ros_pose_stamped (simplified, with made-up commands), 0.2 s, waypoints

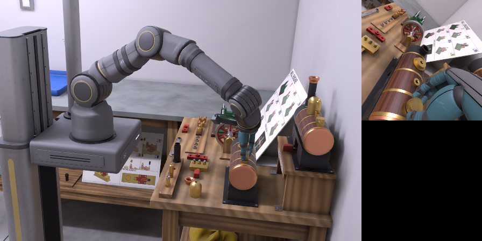R 543 -83 150, 0 0 -100, 28 96 0, 18, tips 12 22 105, 20 52 106, 6 53 105. Base. Camera 505 -1173 636, -13 93 -34, 99 15 4
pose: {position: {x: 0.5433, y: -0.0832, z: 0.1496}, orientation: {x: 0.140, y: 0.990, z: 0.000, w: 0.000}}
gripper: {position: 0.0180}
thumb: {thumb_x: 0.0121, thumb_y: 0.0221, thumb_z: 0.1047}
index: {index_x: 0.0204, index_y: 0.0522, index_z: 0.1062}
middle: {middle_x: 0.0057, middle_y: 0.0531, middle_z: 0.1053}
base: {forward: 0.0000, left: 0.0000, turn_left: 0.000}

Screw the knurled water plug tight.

pose: {position: {x: 0.5436, y: -0.0837, z: 0.1503}, orientation: {x: 0.427, y: 0.904, z: 0.000, w: 0.000}}
gripper: {position: 0.0021}
thumb: {thumb_x: 0.0141, thumb_y: 0.0405, thumb_z: 0.0997}
index: {index_x: 0.0183, index_y: 0.0420, index_z: 0.1031}
middle: {middle_x: 0.0047, middle_y: 0.0479, middle_z: 0.1031}
base: {forward: 0.0002, left: -0.0001, turn_left: 0.000}
